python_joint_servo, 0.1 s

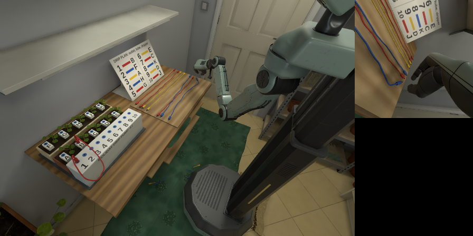R joints 52 22 103 15 -74 -59, 528 -495 903, 9 -56 -83, 99 1 10, 6, tips 19 38 149, 21 74 150, 8 53 90, -13 48 80. Torso joints 571. Base. Camera 174 675 1613, 27 -64 -72, -88 -47 9
arm.servo_j([0.902, 0.389, 1.800, 0.267, -1.293, -1.035])
arm.gripper.move(0.006)
arm.move_thumb(0.019, 0.038, 0.149)
arm.move_index(0.021, 0.074, 0.150)
arm.move_middle(0.008, 0.053, 0.090)
arm.move_ring(-0.013, 0.048, 0.080)
torso.move(0.571)
base.move(0.000, 0.000, 0.000)

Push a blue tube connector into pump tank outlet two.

arm.servo_j([0.936, 0.391, 1.776, 0.368, -1.297, -1.147])
arm.gripper.move(0.002)
arm.move_thumb(0.019, 0.042, 0.149)
arm.move_index(0.021, 0.070, 0.150)
arm.move_middle(0.008, 0.052, 0.089)
arm.move_ring(-0.013, 0.049, 0.079)
